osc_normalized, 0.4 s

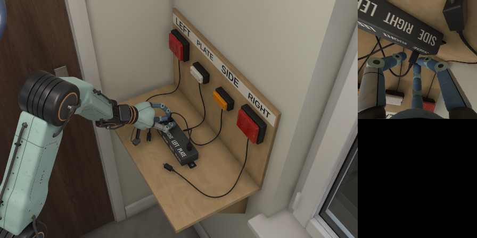R 515 272 65, 84 7 -54, -3 100 8, 18, tips 0 -34 147, 7 4 147, -7 4 147. Base. Camera 108 -615 1109, 31 60 -73, 89 -46 0

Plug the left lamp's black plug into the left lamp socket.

[-0.138, -0.008, 0.084, 0.056, 0.165, 0.236, 0.76, 0.000, 0.000, 0.000, 0.000, 0.000, 0.000, 0.000, 0.000, 0.000, 0.000, 0.000, 0.000]
